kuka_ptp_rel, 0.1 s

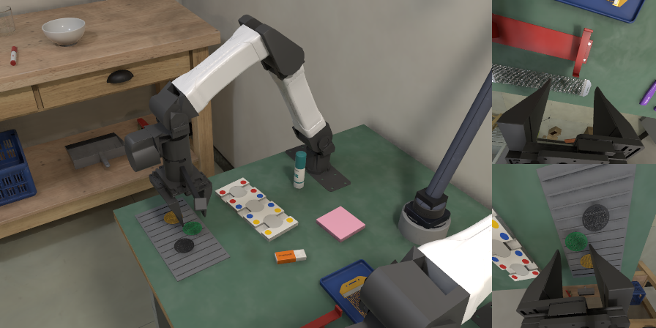R joints 2 26 91 65 92 89, 431 -249 839, -3 -3 -100, 100 4 -4, 50. L joints 1 25 73 81 90 2, 399 293 926, 1 0 -100, -3 100 0, 75. Camera 705 458 1535, -40 -70 -60, -87 50 0

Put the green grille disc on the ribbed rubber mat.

R: PTP_REL {A1 0.00, A2 -0.93, A3 -2.76, A4 2.37, A5 0.00, A6 0.00}
R: GRIP(50.0)
